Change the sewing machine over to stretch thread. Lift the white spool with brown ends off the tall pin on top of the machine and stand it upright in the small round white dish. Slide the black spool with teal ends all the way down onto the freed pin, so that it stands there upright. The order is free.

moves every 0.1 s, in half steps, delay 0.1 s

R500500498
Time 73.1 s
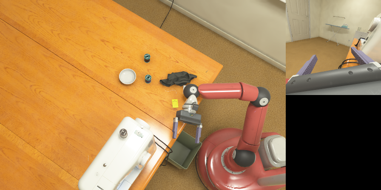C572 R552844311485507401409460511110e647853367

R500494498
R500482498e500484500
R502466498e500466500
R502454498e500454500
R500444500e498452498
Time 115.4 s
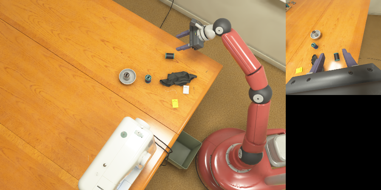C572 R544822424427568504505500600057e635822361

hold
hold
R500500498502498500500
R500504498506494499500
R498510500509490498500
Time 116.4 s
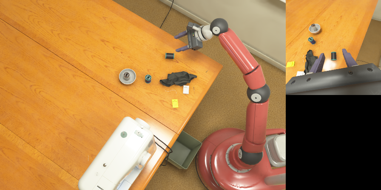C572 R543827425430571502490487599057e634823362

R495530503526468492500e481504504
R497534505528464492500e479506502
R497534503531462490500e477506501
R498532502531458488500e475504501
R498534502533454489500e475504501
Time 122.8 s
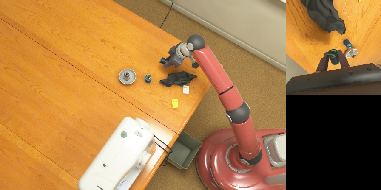C572 R531837403453588502460480411031e606817338

R477458448480532514500
R479458448480532514500e508482463
R479460448479532514500
R478462452477530513500
R479464454477530513500
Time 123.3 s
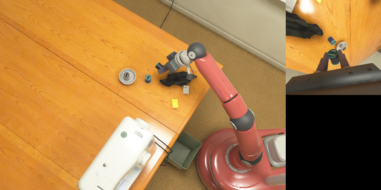C572 R524827390444583501440460431031e608812329

R481464455477530513500
R480464453477528513500
R481464455475528513500
R481464455475528513500
R481464455475528513500
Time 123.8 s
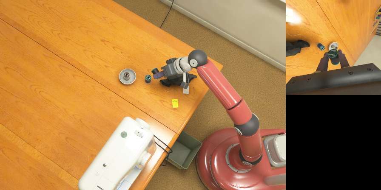C572 R518817378434575500431439462031e612809322

R481466455473526512500
R482466459473526512500
R482466459471524512500
R481464457471524512500
R483464457471524512500
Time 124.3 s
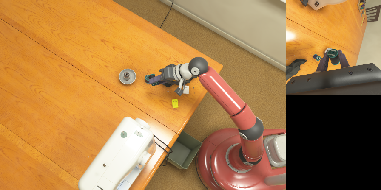C572 R513810368427568498432427492031e615807318

R483464457471524512500
R482464459469522512500
R482464459469522512500
R482464459469520512500
R484462460466520513500
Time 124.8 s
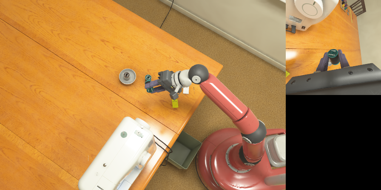C572 R508801357420560496441423526031e617806314

R482462459467520511500
R483462457467520511500
R482462459467518511500
R482460459465516511500
R482458459465516511500
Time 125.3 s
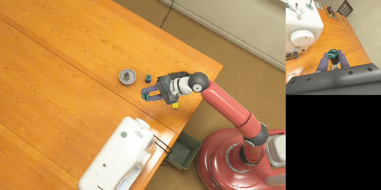C572 R503790346413549494457432560031e618806311

R481458457465516511500
R483458457465516511500
R481458455463514508500
R480456453463512508500
R478458452463512508500
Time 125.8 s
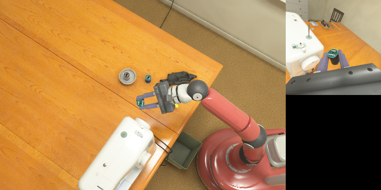C572 R497780334409540491471452583031e615806309

R478456450463512510500
R477454446463512510500
R474454441461510510500
R471458436461510508500
R470464434464508506500
